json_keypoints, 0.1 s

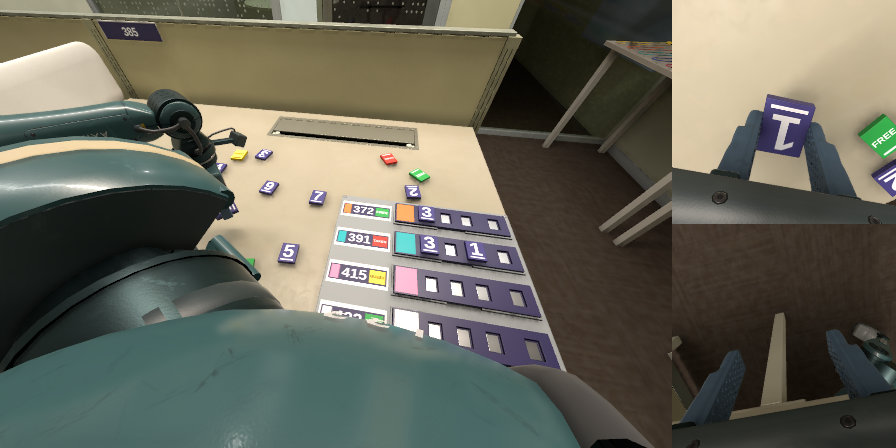R 551 -296 110, 1 -1 -100, -85 -53 0, 72. L 197 492 77, 1 0 -100, -27 -96 0, 37. Base. Head 42 49. Camera 87 52 460, 48 44 -76, 67 -74 0
{"right": {"points": [550.3, -295.1, 230.4, 589.8, -271.6, 110.5, 512.0, -320.1, 110.4]}, "left": {"points": [196.1, 492.1, 196.6, 189.2, 464.2, 76.7, 204.5, 519.1, 76.6]}, "base": [0.0, 0.0, 0.000], "head": [0.736, 0.864]}

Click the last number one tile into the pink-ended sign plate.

{"right": {"points": [550.4, -295.2, 230.4, 589.9, -271.6, 110.5, 512.2, -320.1, 110.3]}, "left": {"points": [217.2, 463.0, 197.6, 213.6, 452.2, 77.6, 222.7, 471.6, 77.5]}, "head": [0.734, 0.863]}
